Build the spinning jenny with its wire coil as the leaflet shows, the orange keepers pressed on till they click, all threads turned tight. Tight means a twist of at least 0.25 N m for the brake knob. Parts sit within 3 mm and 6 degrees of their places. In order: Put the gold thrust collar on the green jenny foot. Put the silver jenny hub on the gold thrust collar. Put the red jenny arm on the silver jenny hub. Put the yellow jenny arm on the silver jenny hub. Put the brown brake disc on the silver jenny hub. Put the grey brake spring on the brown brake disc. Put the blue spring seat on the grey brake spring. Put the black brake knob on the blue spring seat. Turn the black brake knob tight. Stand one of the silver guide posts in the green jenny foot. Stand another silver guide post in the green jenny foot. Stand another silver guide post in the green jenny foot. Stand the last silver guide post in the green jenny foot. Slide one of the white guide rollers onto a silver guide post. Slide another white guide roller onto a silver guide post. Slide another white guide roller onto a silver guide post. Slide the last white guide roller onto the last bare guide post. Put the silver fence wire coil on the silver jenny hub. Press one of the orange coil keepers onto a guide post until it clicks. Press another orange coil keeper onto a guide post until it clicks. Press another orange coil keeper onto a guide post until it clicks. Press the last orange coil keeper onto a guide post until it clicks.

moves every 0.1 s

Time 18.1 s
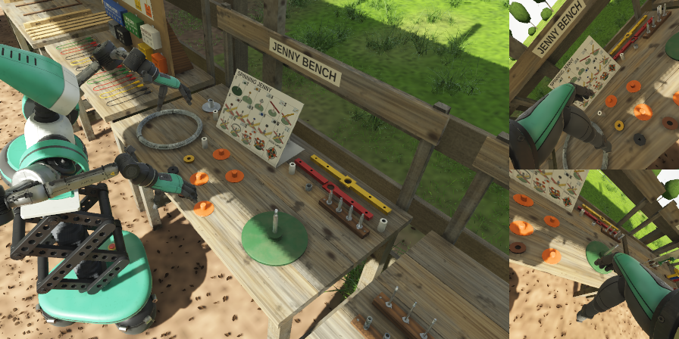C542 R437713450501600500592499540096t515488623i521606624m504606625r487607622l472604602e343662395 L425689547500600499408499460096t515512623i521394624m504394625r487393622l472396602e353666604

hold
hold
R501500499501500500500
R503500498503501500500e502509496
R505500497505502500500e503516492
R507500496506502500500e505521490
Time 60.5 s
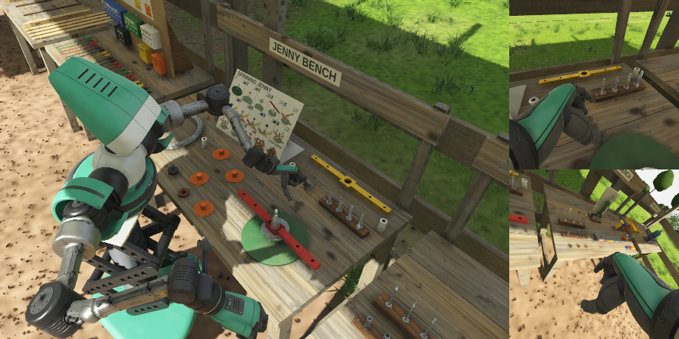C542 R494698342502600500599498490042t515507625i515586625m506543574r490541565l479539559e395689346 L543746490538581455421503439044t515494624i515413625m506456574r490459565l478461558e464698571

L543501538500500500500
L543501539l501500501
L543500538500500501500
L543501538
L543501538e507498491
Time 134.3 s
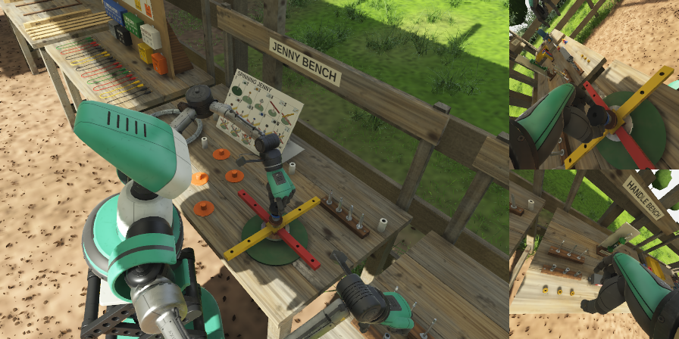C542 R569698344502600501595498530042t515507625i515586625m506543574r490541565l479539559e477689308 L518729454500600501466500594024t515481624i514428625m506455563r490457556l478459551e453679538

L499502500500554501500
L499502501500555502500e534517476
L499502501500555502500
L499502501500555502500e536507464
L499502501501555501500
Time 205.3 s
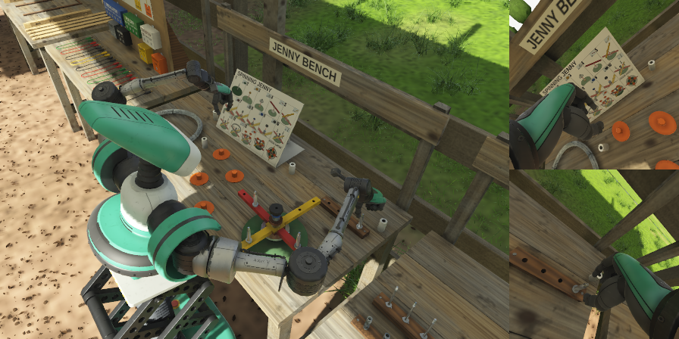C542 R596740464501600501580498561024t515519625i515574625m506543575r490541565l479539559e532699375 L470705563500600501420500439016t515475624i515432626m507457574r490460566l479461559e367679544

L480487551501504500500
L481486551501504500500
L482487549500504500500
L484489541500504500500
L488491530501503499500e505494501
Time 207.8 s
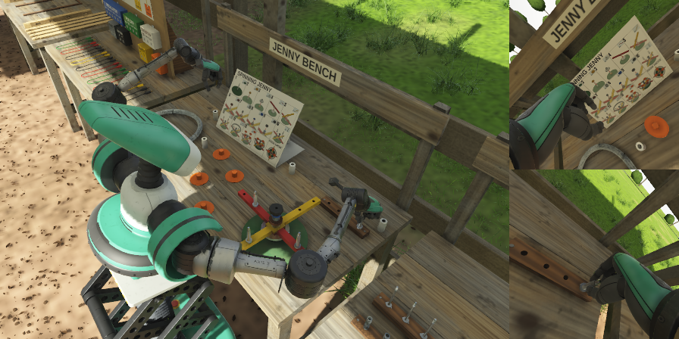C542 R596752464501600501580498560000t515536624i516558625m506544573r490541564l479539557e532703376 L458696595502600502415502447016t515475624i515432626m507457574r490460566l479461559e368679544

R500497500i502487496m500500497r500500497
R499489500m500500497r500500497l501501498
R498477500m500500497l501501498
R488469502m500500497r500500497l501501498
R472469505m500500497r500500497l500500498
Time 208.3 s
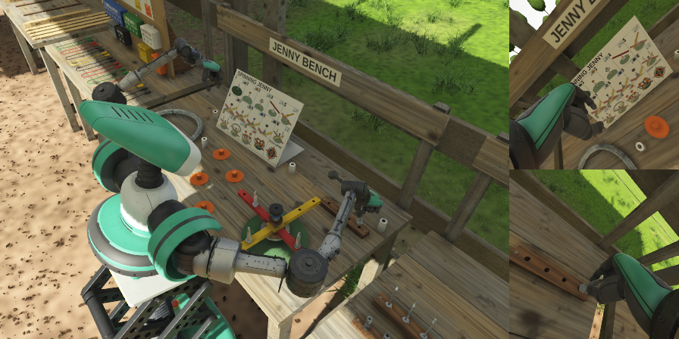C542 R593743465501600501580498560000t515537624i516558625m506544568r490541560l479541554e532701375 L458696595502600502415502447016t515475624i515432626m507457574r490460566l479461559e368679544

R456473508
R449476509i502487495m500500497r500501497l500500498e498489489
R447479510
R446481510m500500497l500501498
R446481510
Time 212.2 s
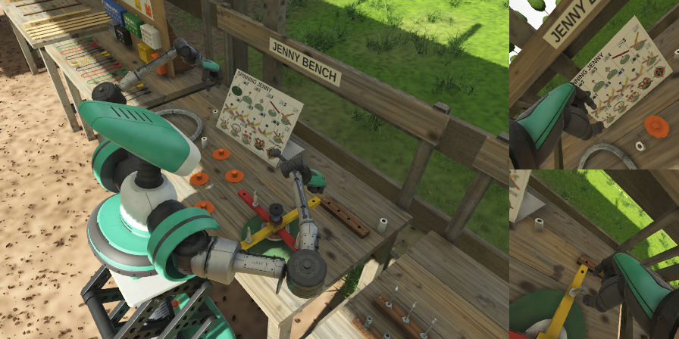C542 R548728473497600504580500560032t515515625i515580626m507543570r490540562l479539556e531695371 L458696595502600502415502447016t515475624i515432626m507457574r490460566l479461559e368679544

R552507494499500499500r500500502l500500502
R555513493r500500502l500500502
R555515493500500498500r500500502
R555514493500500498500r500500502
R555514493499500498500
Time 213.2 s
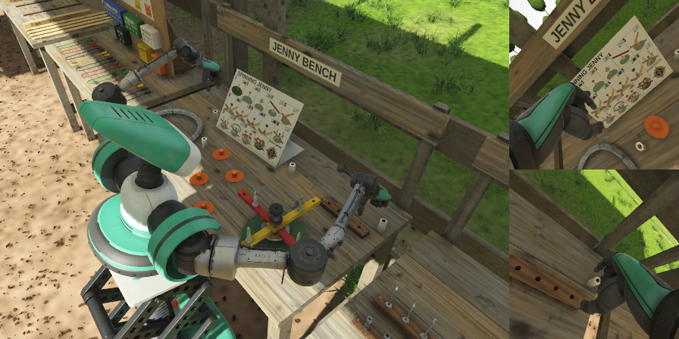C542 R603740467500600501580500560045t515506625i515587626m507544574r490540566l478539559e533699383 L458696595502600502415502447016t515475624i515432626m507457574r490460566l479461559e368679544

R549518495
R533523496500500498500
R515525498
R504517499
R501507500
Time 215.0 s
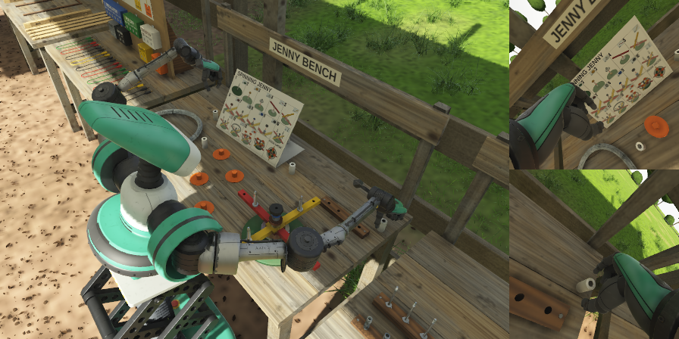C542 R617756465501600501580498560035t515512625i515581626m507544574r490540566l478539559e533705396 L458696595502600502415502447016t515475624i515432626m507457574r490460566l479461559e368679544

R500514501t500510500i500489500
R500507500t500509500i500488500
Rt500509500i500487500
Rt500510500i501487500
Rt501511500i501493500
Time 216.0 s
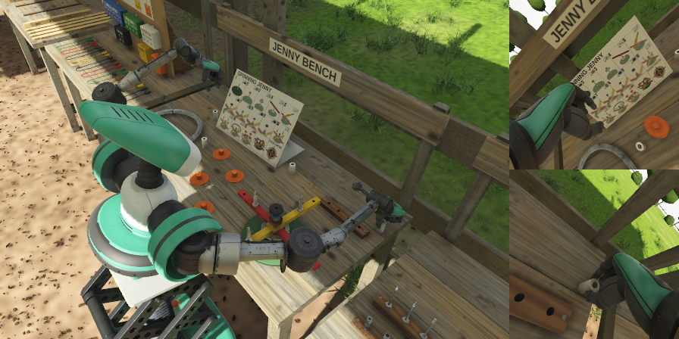C542 R617759466502600501580498560011t515526624i516560625m507544571r490540564l479539557e532706396 L458696595502600502415502447016t515475624i515432626m507457574r490460566l479461559e368679544

R499495499m500500497r500500497l501501498
R495485498500497500500m500500497l501501498
R490476496500494500500t502515496m500500497r500500497l500500498e502489482
R481474493500488501500m500500497l500500498e501488471
R472479489500483501500m500500497r500501497l500500498e500494464
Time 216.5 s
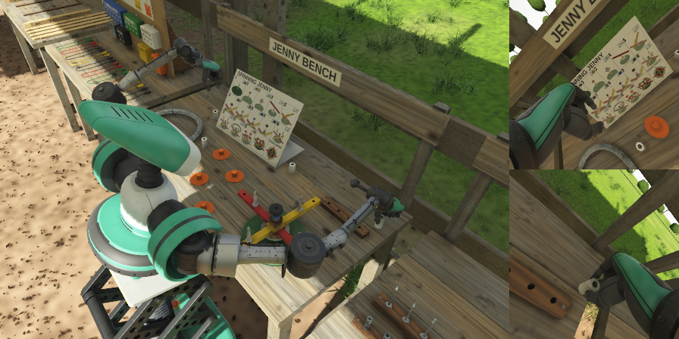C542 R613751464502600501574498567011t515527624i515561626m507544567r490540560l479540554e533703390 L458696595502600502415502447016t515475624i515432626m507457574r490460566l479461559e368679544

R468483487500479501500e498499462
R468483488501479501500m500500497r500501498l500501498e496499466
R468484488501479501500e496498471
R467483488500479501500
R467485487500478501500i502485495m500501499r500501499l500501499
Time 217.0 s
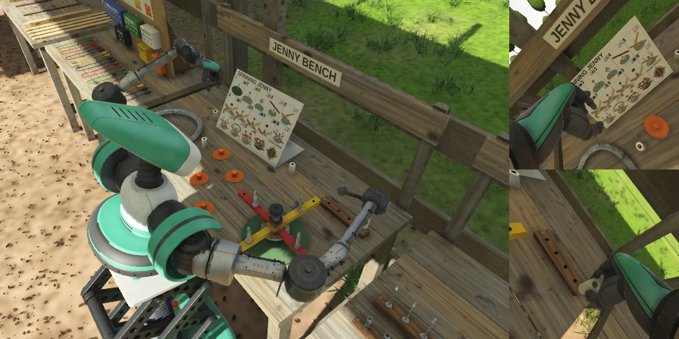C542 R596742457502600501543498590011t515527624i515561626m507544563r490541557l478541551e531702373 L458696595502600502415502447016t515475624i515432626m507457574r490460566l479461559e368679544

R467484487500478501500
R468484487500479502500
R468483488500479502500r499501499
R468483488501479501500
R467484488501479501500
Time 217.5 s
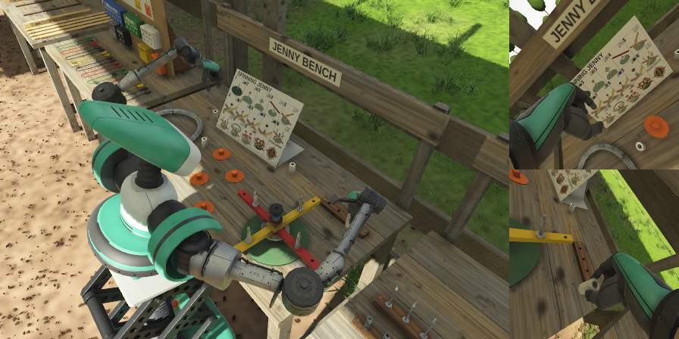C542 R579734451501600502508498600011t515527624i515561626m507545563r490542556l478542551e528701363 L458696595502600502415502447016t515475624i515432626m507457574r490460566l479461559e368679544

R467484488500479501500
R468484488500478501500
R468483488500478501500
R468483488500479501500e496494491
R468483487500479501500e496492491
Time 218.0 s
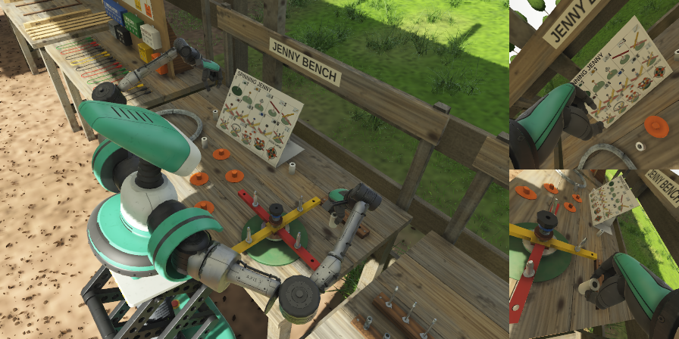C542 R563726444501600502472498596011t515527624i515561626m507545563r490543556l478542551e526699357 L458696595502600502415502447016t515475624i515432626m507457574r490460566l479461559e368679544

R468483487500479501500e498495495
R468483488500479502500e498497496
R468483488500479501500
R468483488500479501500
R468483488500479501500
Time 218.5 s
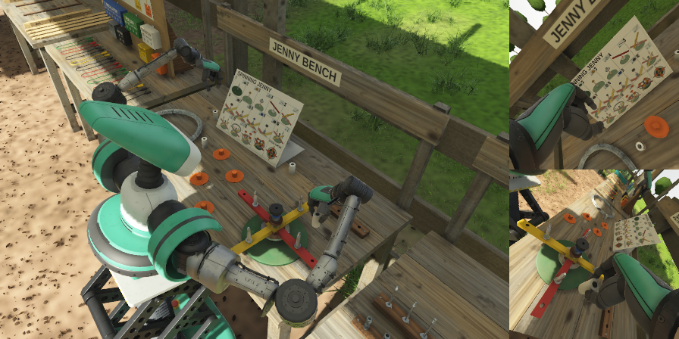C542 R547718438500600501440499580011t515527624i515561626m507545563r490543556l478542551e524697353 L458696595502600502415502447016t515475624i515432626m507457574r490460566l479461559e368679544

R467485488500479501500
R469489488500480501500
R477502492500485501500
R487515495500491501500
R495515498500496501500
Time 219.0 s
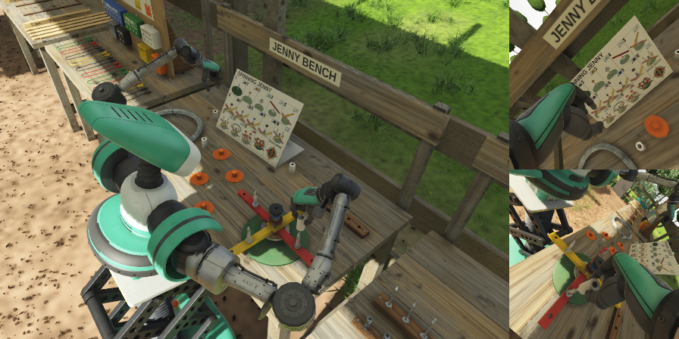C542 R536718433499600501422498562011t515527624i515561626m507545563r490543556l478542551e523697351 L458696595502600502415502447016t515475624i515432626m507457574r490460566l479461559e368679544

R499507499
hold
hold
hold
R499506500
R498512499501500499500
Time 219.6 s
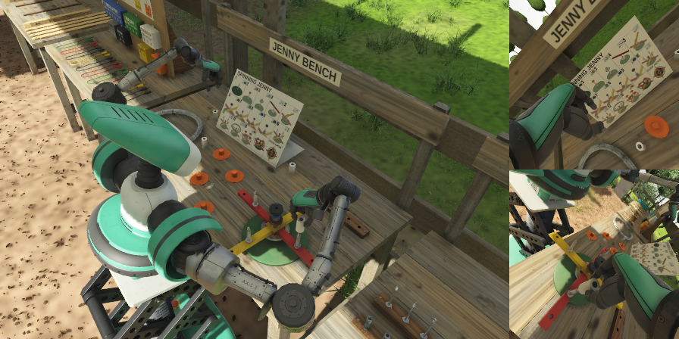C542 R535720433498600501421498562011t515527624i515561626m507545563r490543556l478542551e523698351 L458696595502600502415502447016t515475624i515432626m507457574r490460566l479461559e368679544

R499514498
R500511499501500499500t503514497r500501500
R500510500
R499512500
R500516500
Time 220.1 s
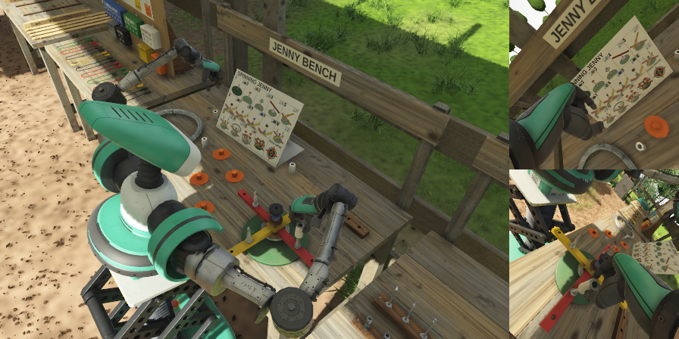C542 R535726433500600502421498562012t516526624i515560626m507545563r490543556l478542551e521699349 L458696595502600502415502447016t515475624i515432626m507457574r490460566l479461559e368679544

R500520499
R500524499
R500524499
R500520500
R500513500
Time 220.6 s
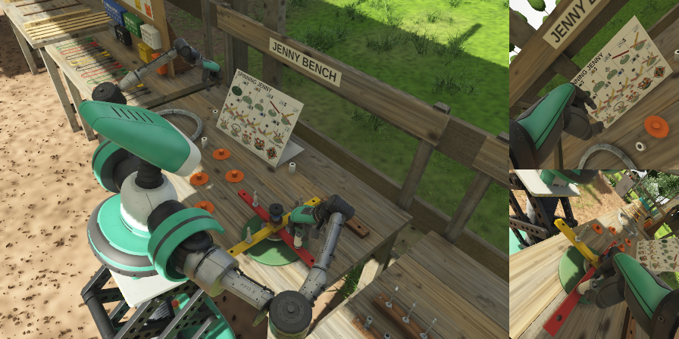C542 R535737433499600502421498562012t516527625i515560626m507545563r490543556l478542551e520701347 L458696595502600502415502447016t515475624i515432626m507457574r490460566l479461559e368679544

R499506500
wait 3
Rt501508498i501493498
R500499500t500499500i500499500
Ri500501500
Rt500499500i500502500
R500498500t500499500i500502500
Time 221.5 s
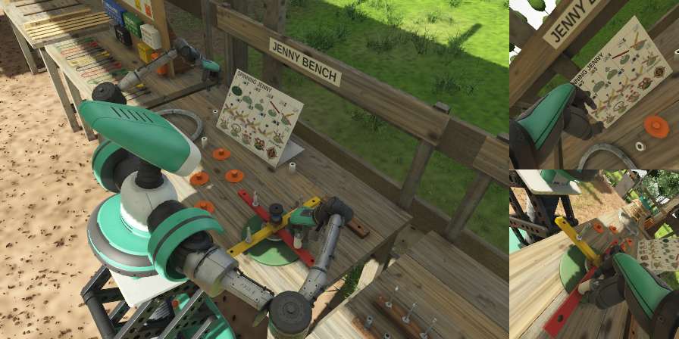C542 R535739433500600502421498562015t515525625i515563626m507545563r490543556l478542551e520701347 L458696595502600502415502447016t515475624i515432626m507457574r490460566l479461559e368679544

R500495500t500497500i499502500
R500483500t500493500i500510500m500498503r500498503l500498503
R500470503500501500500t500488500i500515500m500499503r500499503l500499503
R501458512500503500500t500485500i500518499m499499507r500498506l501498506e509492513
R502456524500506500500t500485500i500516499m499499507r500500504l501500504e514492522
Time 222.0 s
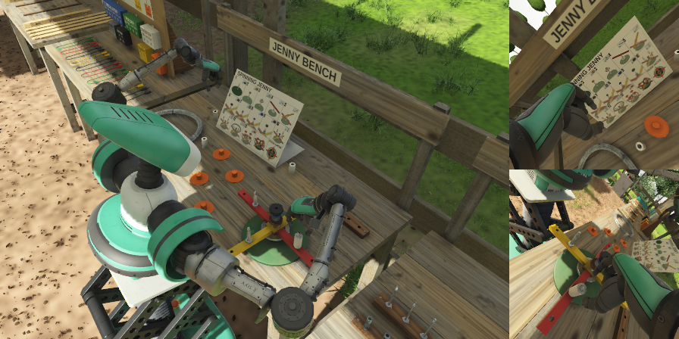C542 R536726436500600503423498564037t515510625i515580626m506544568r490541561l478540555e521699349 L458696595502600502415502447016t515475624i515432626m507457574r490460566l479461559e368679544

R502467540500511500500t500492500m499500507r500500502l500500503e517494529
R503485552499514500500t500498500r500500502l500500502
R503501559499516500500r500500502
R503509560500516500500m500500501
R503513559501517499500r500500502l501500501
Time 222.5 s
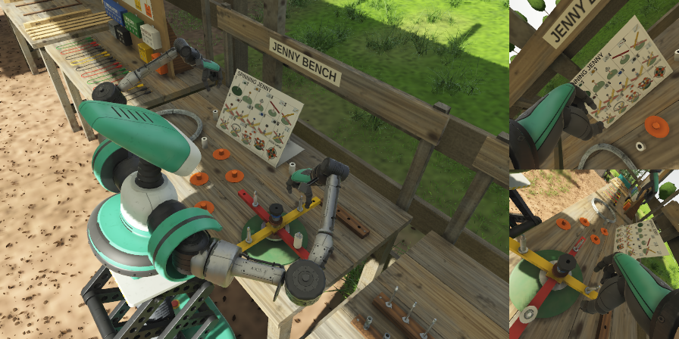C542 R537722463499600502441498581045t515506625i515588625m506544574r490541564l478540558e530699367 L458697595502600502415502447016t515475624i515432626m507457574r490460566l479461559e368679544

R503513559501517499500
R503513559500517499500
R503514559500516499500r500499501l500499501e505500541
R503514559500516499500e503497543
R504513559501517499500e500497544
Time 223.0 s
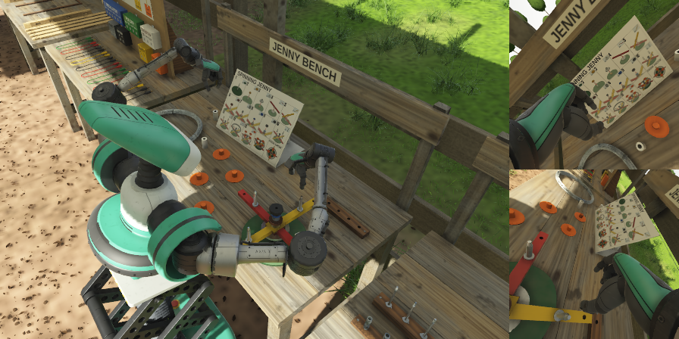C542 R538728492499600501466499594045t515506625i515588625m506544574r490540566l478539560e533699388 L458696595502600502415502447016t515475624i515432626m507457574r490460566l479461559e368679544

R503513559501517499500e497498546
R503512559501517499500e494498548
R503514559501517499500e490499550
R504513560501517499500e485497552
R504512560501516498500
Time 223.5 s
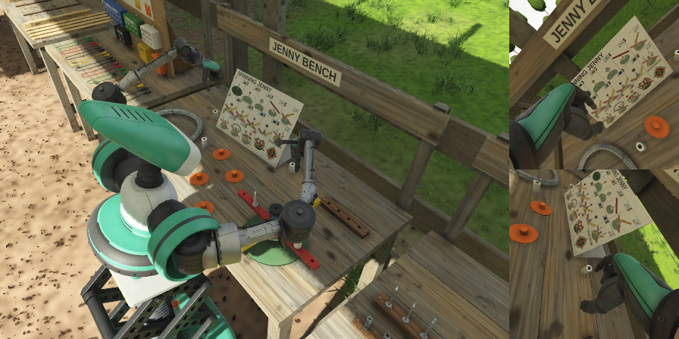C542 R540733520499600501492499600045t515506625i515588625m506544574r490540566l478539560e529698414 L458696595502600502415502447016t515475624i515432626m507457574r490460566l479461559e368679544

R504515558500516498500
R503525551500514499500
R503534541501512499500
R503538525501508498500
R502534511
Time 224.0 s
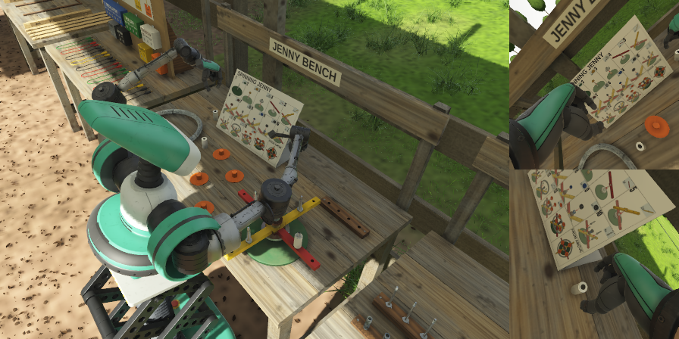C542 R541747543500600501514499599045t515506625i515588625m506544574r490540566l478539560e515700438 L458697595502600502415502447016t515475624i515432626m507457574r490460566l479461559e368679544

R502522502501501499500
hold
hold
hold
R498510498i500496500
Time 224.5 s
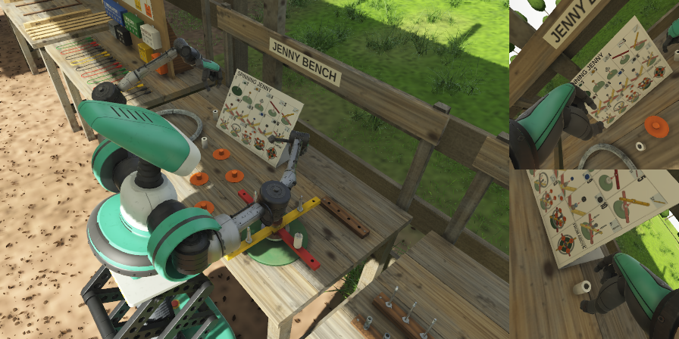C542 R541751543500600502514498599045t515506625i515588625m506544574r490540566l478539560e514703438 L458696595502600502415502447016t515475624i515432626m507457574r490460566l479461559e368679544

R497520497t500506499i500491500
R498522498t500510499i500487500
R499515499t500510500i500488500
R499507500t500511500i500488500
Rt500509500i500488500
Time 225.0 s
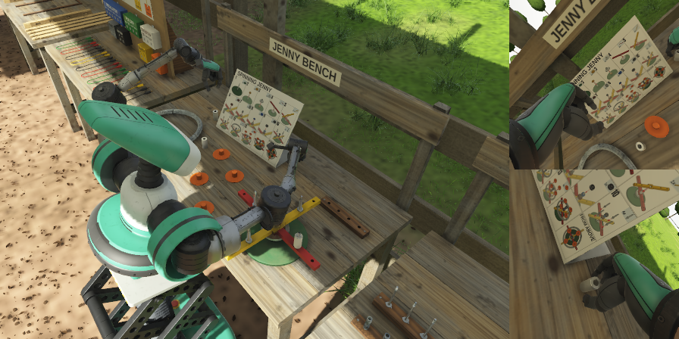C542 R540759543500600502514498599026t515517624i515572625m506544574r490540566l478539560e514707437 L458696595502600502415502447016t515475624i515432626m507457574r490460566l479461559e368679544

Rt500509500i500488500
Rt500509500i500495500
Rt500510500i501495500
Rt500500499i501496499
Rt500503498i501489497m500500498r500500498l501501498
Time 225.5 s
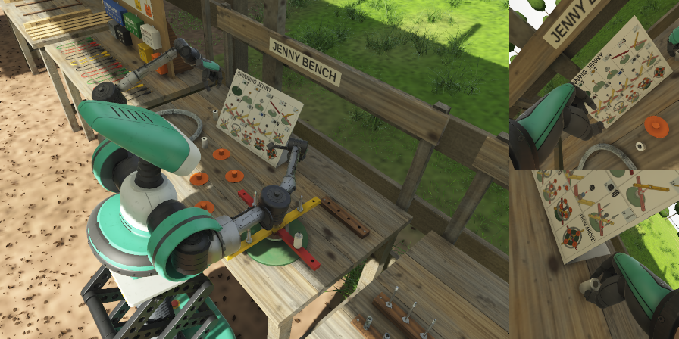C542 R540759543500600502514498599012t515527625i516564626m506544574r490540566l478539560e514707437 L458696595502600502415502447016t515475624i515432626m507457574r490460566l479461559e368679544

Rt501509497i502484495m500500497r500500497
R500498500t502513497m500500497r500500497l501500497
R500495499t502516497m500500497r500500497l501500497
R500485496m500500497r500500497e508491494
R500476491m500500497r500500497l500500498e514486486
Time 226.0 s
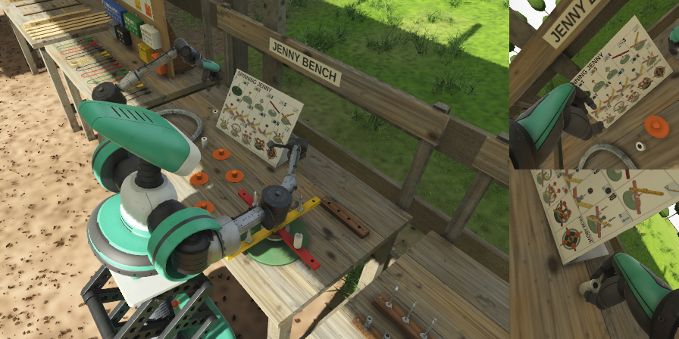C542 R540756542500600502514498599012t515526624i516560625m506544569r490540561l479540555e515706436 L458697595502600502415502447016t515475624i515432626m507457574r490460566l479461559e368679544

R501471477t501512497i501489496m500500497r500500497l500500498
R501471462t501507498i501493498m500500497l500500498
R501472453i501494498m500500497r500501498l500501498
R500471451t501509498i501492498m500500497
R500472452t501510498i501491497m500501498r500501498l500501499
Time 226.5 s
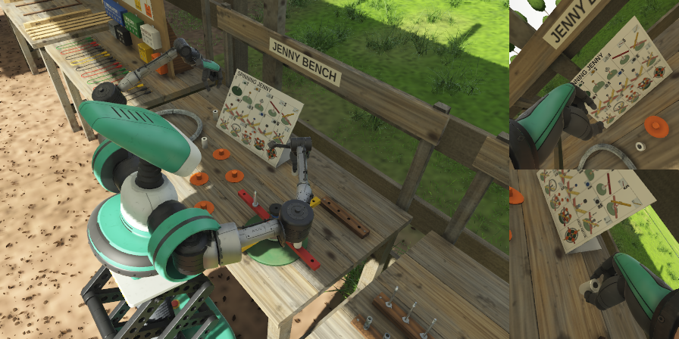C542 R541742525501600502514497599013t515525624i516561625m506544565r490541558l479540553e528699416 L458696595502600502415502447016t515475624i515432626m507457574r490460566l479461559e368679544

R501472452t502512498i502489497m500501498r500501498l500501499
R501472452t502513497i502488496l500501499e510488455
R501472452t502514497i502486496r499501499l500501499e507488455
R501472452i502486495r499502499e504489456
R501473452t501515496i502485495e501492457
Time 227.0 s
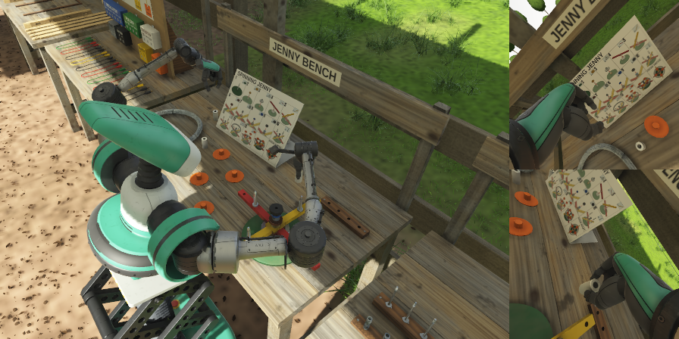C542 R541728498502600502514497599012t516526624i516560625m506545563r490543556l478542551e533694392 L458697595502600501415502447016t515475624i515432626m507457574r490460566l479461559e368680544

R501471452e498492458
R501471452499500502500e496494460
R501474452e494495461
R501479455e492496462
R501495468
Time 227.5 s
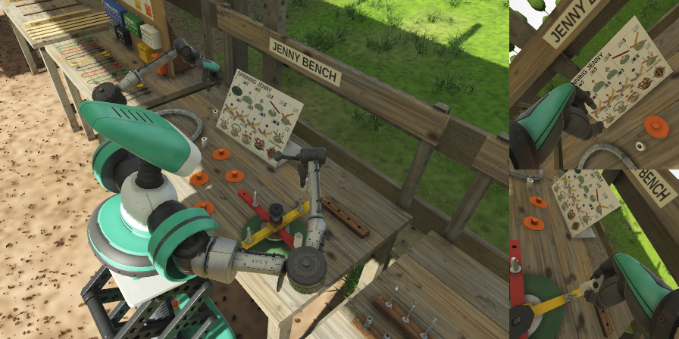C542 R542716475501600502514498599012t516526624i516560625m506545563r490543556l478542551e531691371 L458696595502600501415502447016t515475624i515432626m507457574r490460566l479461559e368680544

R501511483
R500514495
R500506499t500510498i501490497
Rt500506499i501494498
Ri501493498m500500501r500499501l501499501
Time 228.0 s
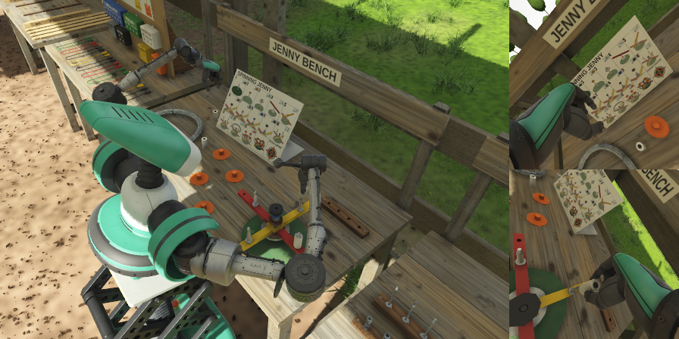C542 R542720473500600501514499599013t516525624i515561625m506545563r490543556l478542551e530693367 L458696595502600502415502447016t515475624i515432626m507457574r490460566l479461559e368680544

Rm500500502
R499503502r500499502
R498508505501499499500
R498511505501499498500
R499511502
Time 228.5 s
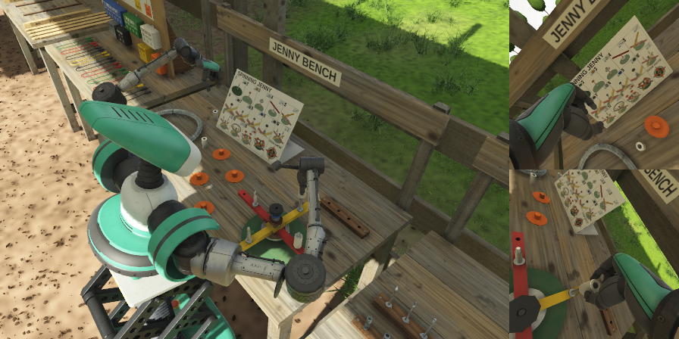C542 R541723474502600502513497599013t516525624i515561625m506545565r490542558l478541552e530694367 L458696595502600502415502447016t515475624i515432626m507457574r490460566l479461559e368680544

R499511500
R500512500
R500514500
R500518500
R499522500
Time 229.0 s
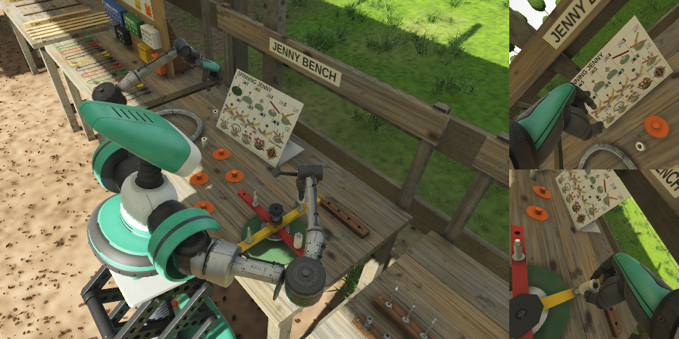C542 R541730474502600502513498599013t516525624i515561625m506545565r490542558l478541552e530696366 L458696595502600502415502447016t515475624i515432626m507457574r490460566l479461559e368680544

R500524500
R500522500
R500517500
R499510500
hold
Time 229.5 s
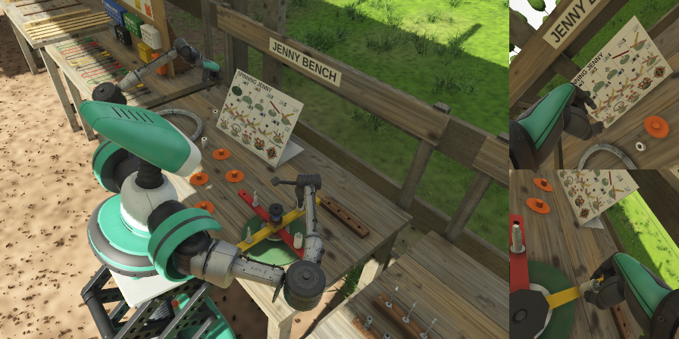C542 R541739474502600502513497599013t516525624i515561625m506545565r490542558l478541552e530699366 L458696595502600502415502447016t515475624i515432626m507457574r490460566l479461559e368680544

hold
R500500499i501494499 L497509498500507500500t500502500i500497500
Rt500502500i500498500 L494518497500513501500t500508500i500492500
R500499500t500499500i500500499 L492525496499517501500t500513500i500487500
Rt500498500i500501499 L492526495499519500500t500517500i500484500
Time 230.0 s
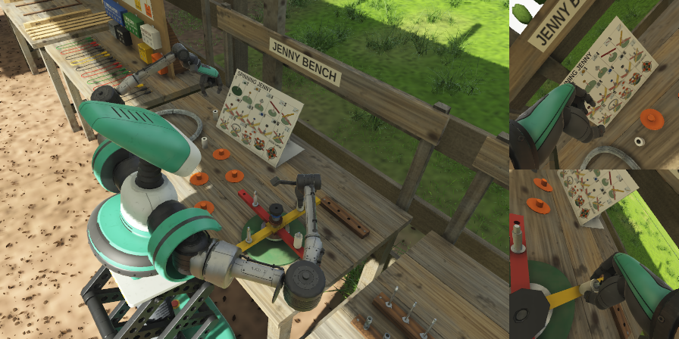C542 R541739474502600502513497599015t515524625i515562625m506545565r490542558l478541552e530699366 L456704594501600501407501463030t515485624i515421626m507457574r490460566l479461559e366683544

R500498500t500498500i500502500 L492527494500520500500
R500495500t500498500i499503500 L491527494500520500500
R501483499500501500500t500495500i499507500m500499501r500500501l500500501e500491500 L491527494500520500500
R505471495500502500500t500492500i500512500m500499505r500499504 L491527495499519500500
R516466483500506500500t500495500i500510500m500500504r500499505l500498505 L492527495499519500500
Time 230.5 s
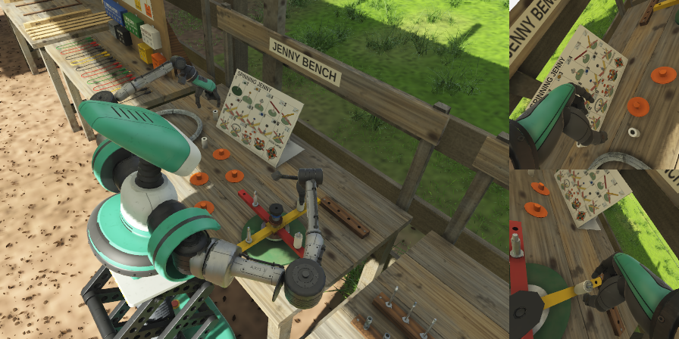C542 R542731473502600503515497599026t515517625i515572626m506544568r490541560l478541553e529696365 L452718591501600500400501496044t514495624i515413626m507457574r490460566l479461559e362688543

R527469470500511500500t500499500m500500504r500500504 L491527495499519500500
R535473462500514501500m500500505r500500503l500500503 L491527494500520500500
R538475459500515501500r500500502l501500502 L491526494500520500500
R538476459500515500500t500501500m500500503r500500502 L492527495500520500500
R538476459500515500500l500500502 L492527495500519500500
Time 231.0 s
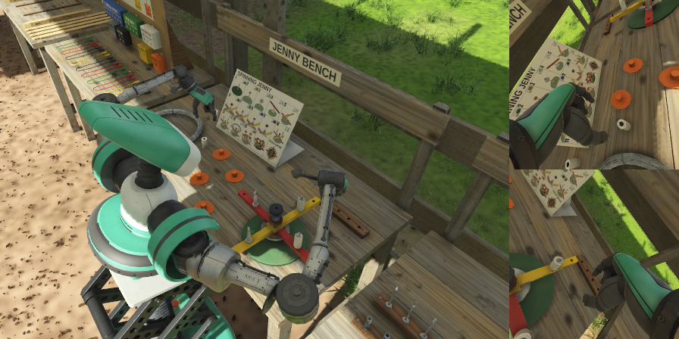C542 R560718454502600503539497592027t515518625i515575625m506544573r490541565l479539558e525694355 L448731588501600499405502531045t514495624i515413626m507457574r490460566l479461559e363691544

R538476460499515500500m500500501r500499501l500500502 L492527495500519500500
R538477459499515500500r500499501 L491527494500519500500
R538476459500515500500e494493491 L492530495500519501500e508498505
R538477459500515500500e495493493 L492532495500518501500
R537477460499515500500e498493497 L495531497500512500500
